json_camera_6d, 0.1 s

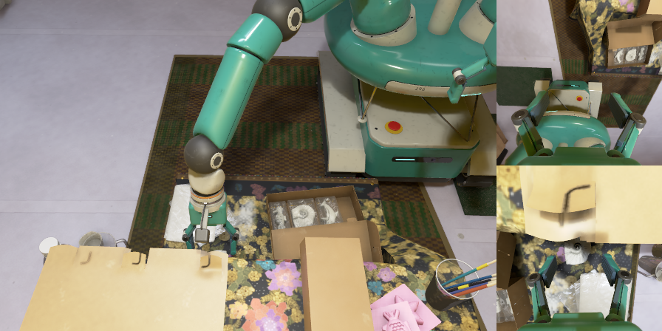R -76 176 862, 2 84 54, -100 2 0, 76. L 397 -111 682, 1 62 78, -100 -3 4, 96. Camera 834, -1 -62 -78
{"right": {"position": [-0.076, 0.176, 0.862], "rotation": [0.006, 0.538, -0.843, -1.000, 0.017, 0.004], "gripper": 0.076}, "left": {"position": [0.397, -0.111, 0.682], "rotation": [-0.042, 0.784, -0.619, -0.999, -0.025, 0.035], "gripper": 0.096}}

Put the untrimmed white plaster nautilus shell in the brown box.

{"right": {"position": [-0.076, 0.198, 0.874], "rotation": [0.005, 0.527, -0.850, -1.000, 0.015, 0.004], "gripper": 0.076}, "left": {"position": [0.397, -0.111, 0.682], "rotation": [-0.042, 0.784, -0.619, -0.999, -0.026, 0.035], "gripper": 0.096}}
